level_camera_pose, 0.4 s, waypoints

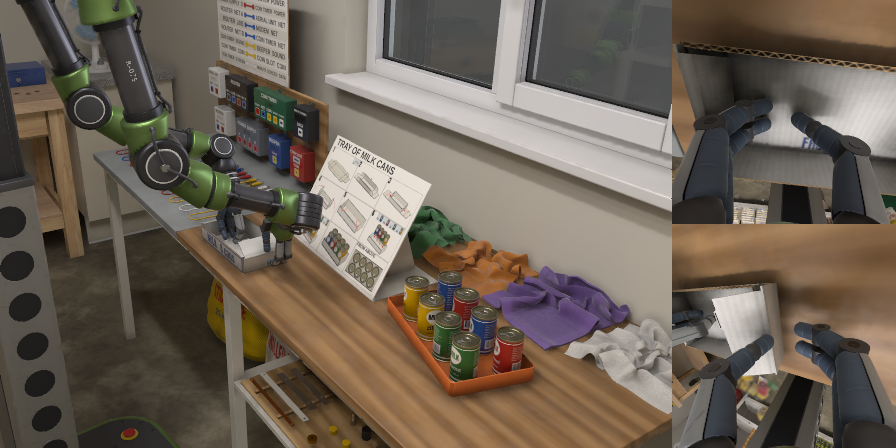R -148 783 1550, -24 90 36, 51 44 -74, 22, tips 0 -20 145, 12 20 147, -12 20 147. L -266 821 1720, -2 100 4, 57 4 -82, 20, tips 0 16 142, 12 -21 145, -12 -21 145. Base. Camera 1638, 1 41 91, 100 -1 0
R463696638476590536551544426022t500500500i500500500m500500500 L433705680498600504557504418020t500500500i500500500m500500500 B500500500

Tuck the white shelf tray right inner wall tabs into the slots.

R460697642475590537550545426027t500495501i500501500m500500499 L432710679497600503557504418023t500503502i500501501m500501501
